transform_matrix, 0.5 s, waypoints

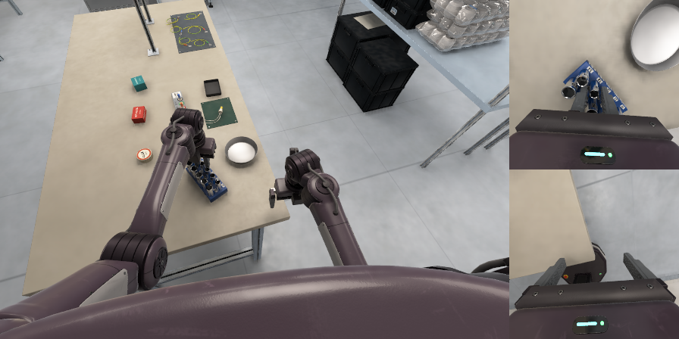R 413 -162 59, 0 0 -100, 0 -100 0, 110. L 587 110 64, 0 0 -100, -23 -97 0, 25. Camera 124 -9 747, 52 -7 -85, -13 -99 0
right matrix: 1.000 -0.001 -0.002 0.413 -0.001 -1.000 0.000 -0.162 -0.002 0.000 -1.000 0.059; gripper: 0.110
left matrix: 0.972 -0.233 0.004 0.587 -0.233 -0.972 0.000 0.110 0.004 -0.001 -1.000 0.064; gripper: 0.025

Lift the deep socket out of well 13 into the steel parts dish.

right matrix: 1.000 -0.001 -0.001 0.413 -0.001 -1.000 0.000 -0.162 -0.001 0.000 -1.000 0.059
left matrix: 0.972 -0.234 0.004 0.587 -0.234 -0.972 0.000 0.110 0.003 -0.001 -1.000 0.064; gripper: 0.013
